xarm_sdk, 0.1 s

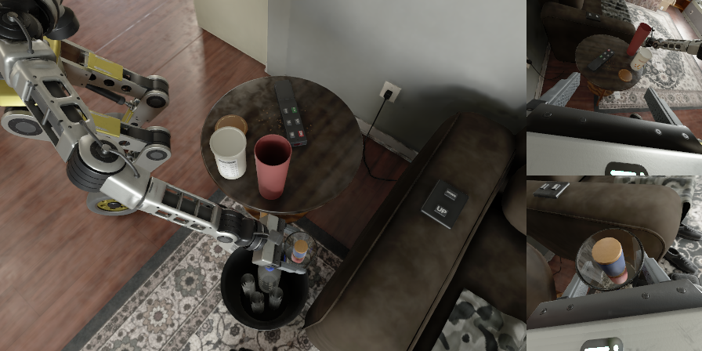R 567 -627 600, 79 -27 -54, -30 -95 4, 76. L 422 84 937, 36 -77 -53, -87 -48 11, 110. Camera 444 -819 1430, 7 45 -89, 99 -15 0
right.set_servo_cartesian([567.0, -627.1, 599.9, 175.6, -56.9, -13.6])
right.set_gripper_position(585)
left.set_servo_cartesian([422.0, 83.9, 937.0, 168.6, -57.1, -51.6])
left.set_gripper_position(850)

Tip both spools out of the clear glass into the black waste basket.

right.set_servo_cartesian([567.8, -627.7, 574.8, 175.6, -57.1, -13.6])
right.set_gripper_position(539)
left.set_servo_cartesian([422.0, 83.9, 911.0, 168.6, -57.1, -51.6])
